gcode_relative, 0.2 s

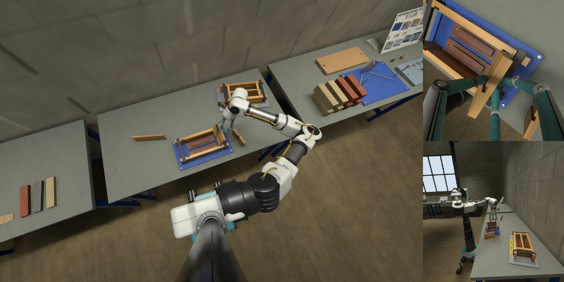R 456 -210 160, -9 33 -94, 5 -94 -33, 15, tips 0 -16 202, 8 10 202, -9 9 202. Base. Camera 29 -26 1156, 35 -10 -93, -28 -96 0

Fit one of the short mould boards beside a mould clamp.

G91 G1 X1.3 Y-0.4 Z-2.9 A0.0 B0.0 C0.0 S0.2
